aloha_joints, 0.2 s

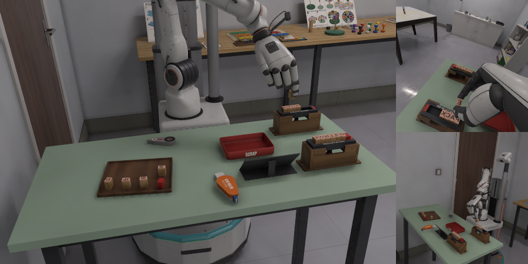R joints -44 -16 124 -29 41 49, 425 353 165, -4 33 -94, 100 6 -3, 7, tips 22 46 176, 23 84 178, 9 64 88, -14 61 79, -31 59 72. Torso joints 352. Camera 1561 -75 610, -89 8 -45, 11 99 -5
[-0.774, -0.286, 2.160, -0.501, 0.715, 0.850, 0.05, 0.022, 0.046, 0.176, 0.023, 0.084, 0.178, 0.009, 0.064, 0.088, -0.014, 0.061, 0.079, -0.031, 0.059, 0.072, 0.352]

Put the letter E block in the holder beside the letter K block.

[-0.880, -0.231, 2.147, -0.621, 0.687, 1.051, 0.00, 0.023, 0.060, 0.172, 0.025, 0.069, 0.173, 0.009, 0.064, 0.089, -0.014, 0.061, 0.079, -0.030, 0.058, 0.073, 0.352]
